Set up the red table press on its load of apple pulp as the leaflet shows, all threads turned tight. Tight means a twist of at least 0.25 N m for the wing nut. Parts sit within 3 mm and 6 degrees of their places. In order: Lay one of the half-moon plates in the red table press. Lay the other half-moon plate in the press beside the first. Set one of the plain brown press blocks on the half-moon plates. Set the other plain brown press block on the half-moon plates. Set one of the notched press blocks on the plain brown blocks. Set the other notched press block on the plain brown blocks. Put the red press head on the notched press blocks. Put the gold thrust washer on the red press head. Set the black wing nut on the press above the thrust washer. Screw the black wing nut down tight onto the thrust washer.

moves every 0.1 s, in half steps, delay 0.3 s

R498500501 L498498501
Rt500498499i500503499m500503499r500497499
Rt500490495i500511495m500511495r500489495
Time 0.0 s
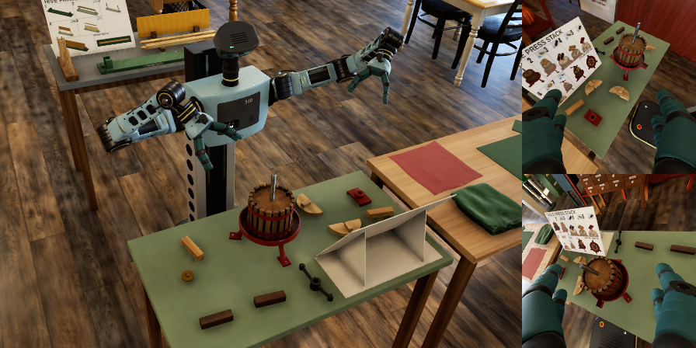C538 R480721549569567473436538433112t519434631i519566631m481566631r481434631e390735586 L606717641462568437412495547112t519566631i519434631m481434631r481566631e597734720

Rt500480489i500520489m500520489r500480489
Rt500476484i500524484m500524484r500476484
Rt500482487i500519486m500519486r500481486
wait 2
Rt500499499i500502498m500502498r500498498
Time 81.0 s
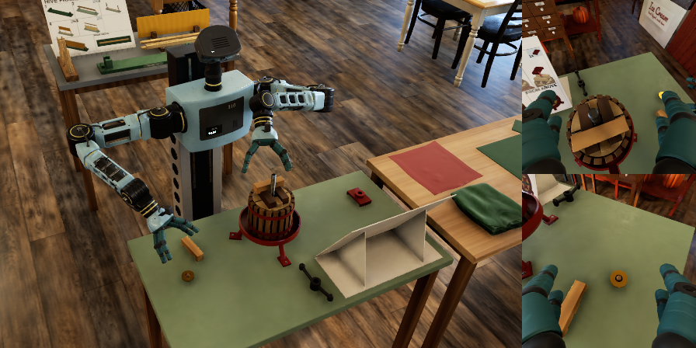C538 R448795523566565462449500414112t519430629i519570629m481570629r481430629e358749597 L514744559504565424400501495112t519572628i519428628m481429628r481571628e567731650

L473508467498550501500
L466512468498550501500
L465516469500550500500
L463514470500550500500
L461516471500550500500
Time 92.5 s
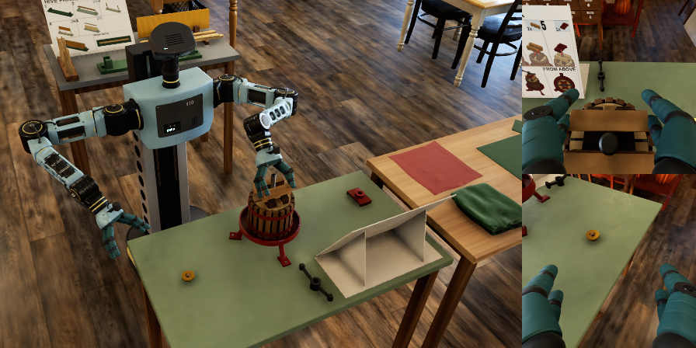C538 R408795525565565462449500414112t519430629i519570629m481570629r481430629e318749600 L525759553534567434411500454078t519548633i519455634m481442632r481558631e534740659

hold
hold
hold
hold
hold
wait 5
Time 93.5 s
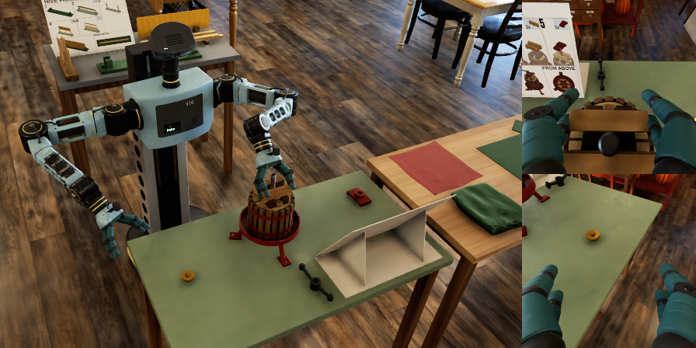C538 R408795525565565462449500414112t519430629i519570629m481570629r481430629e318749600 L525760553534567434411500454078t519548633i519455634m481443632r481557632e534740659

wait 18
Lt500501500i500499500m500511502r500490502
Lt500507500i500492500m500504502r500496502
Lt500516498i500482498m500494500r500507500
Lt500518497i500478496m500488498r500512498
Lt500513497m500488497r500512497
Li500491497m500493497r500507497
Lm500497499
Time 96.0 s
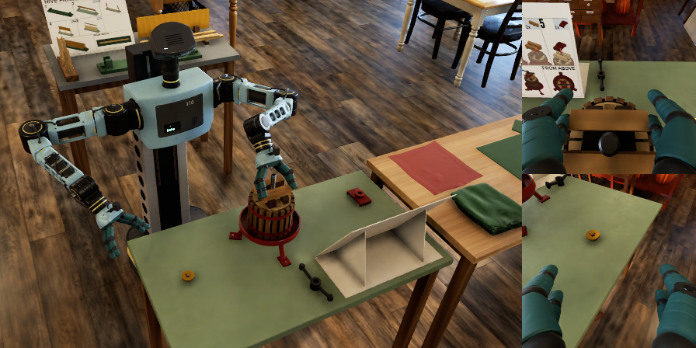C538 R408795525565565462449500414112t519430629i519570629m481570629r481430629e318749600 L525760553534567434411500454107t519563631i519440633m481437632r481563632e534740659

Lr500500499
L500490504t500503498i500497498m500498499r500502499
L500470504
L500444504
L501414502m500499499
L509400509t500492503i500508503m500510503r500492503
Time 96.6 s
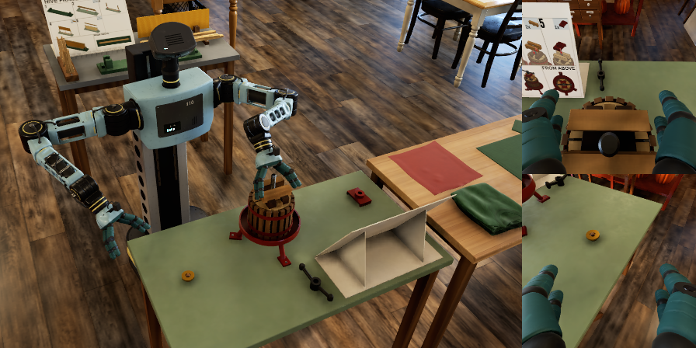C538 R408795525565565462449500414112t519430629i519570629m481570629r481430629e318749600 L525760553534567434411500454112t519570629i519431629m481430629r481569629e534740659

L538404523t500488503i500512503m500513503r500488503
L571428541m500511502r500489502
L598468558t500486501i500513501m500513501r500486501
L609506570497498499500t500487500i500513500m500512500r500488500
L610538574t500489500i500512500m500511500r500488500
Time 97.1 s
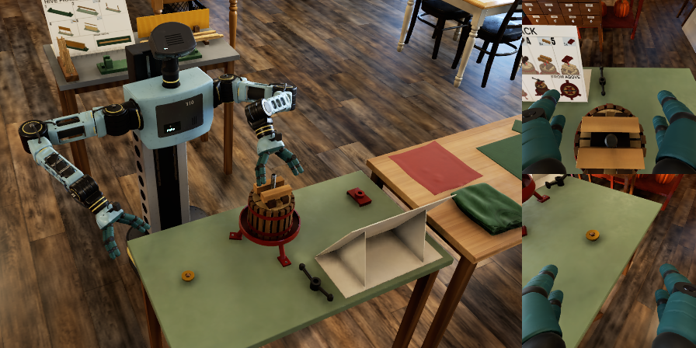C538 R408796525566565462449500414112t519430629i519570629m481570629r481430629e318749600 L528743555534567434411500454110t519562631i519437631m481438631r481563631e533733660

L604554577t500498500i500504500m500504500r500496500
L600564577t500499500i500501500
L598568578t500497500i500503500m500503500r500497500
L596570579500500500500t500493500i500509500m500509500r500491500
L596572579t500499500i500501500m500501500r500499500
